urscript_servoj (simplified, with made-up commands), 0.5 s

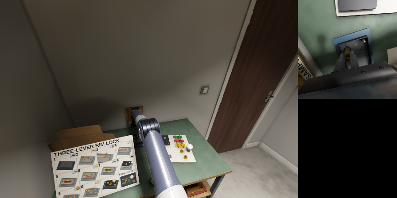R joints 0 75 29 0 76 -86, 725 3 69, 0 0 -100, -100 6 0, 19. Torso joints 582. Base. Camera 29 125 776, 84 -27 -47, -31 -95 0
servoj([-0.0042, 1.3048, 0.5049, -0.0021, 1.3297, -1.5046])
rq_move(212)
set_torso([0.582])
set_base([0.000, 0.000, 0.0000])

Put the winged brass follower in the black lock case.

servoj([-0.0037, 1.3162, 0.5092, -0.0022, 1.3140, -1.5050])
rq_move(233)
set_base([0.000, 0.000, -0.0004])
